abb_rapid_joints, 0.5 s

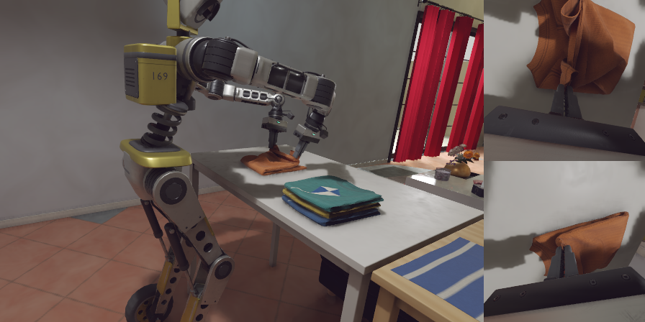R joints 76 23 -93 63 -77 78 -53, 500 -95 825, -23 26 -94, -97 -2 23, 4. L joints 68 15 -75 55 -93 88 -57, 507 70 824, -25 -24 -94, -97 10 23, 4. Torso joints 406. Base. Camera -388 -944 1130, 56 78 -28, 82 -57 6
T_ROB_R: MoveAbsJ [75.7,22.7,-92.5,62.6,-77.3,77.6,-53.2], vmax, fine, tool0;
T_ROB_R: g_MoveTo 4.1;
T_ROB_L: MoveAbsJ [67.6,15.3,-74.7,55.2,-92.6,87.9,-57.5], vmax, fine, tool0;
T_ROB_L: g_MoveTo 4.0;
Set_torso [406.3];
Set_base [0.0,0.0,0.0];

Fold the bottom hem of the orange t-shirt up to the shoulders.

T_ROB_R: MoveAbsJ [76.4,23.0,-92.3,63.3,-77.2,78.2,-52.6], vmax, fine, tool0;
T_ROB_R: g_MoveTo 5.8;
T_ROB_L: MoveAbsJ [68.3,15.7,-74.6,56.1,-92.5,88.7,-56.8], vmax, fine, tool0;
T_ROB_L: g_MoveTo 6.3;
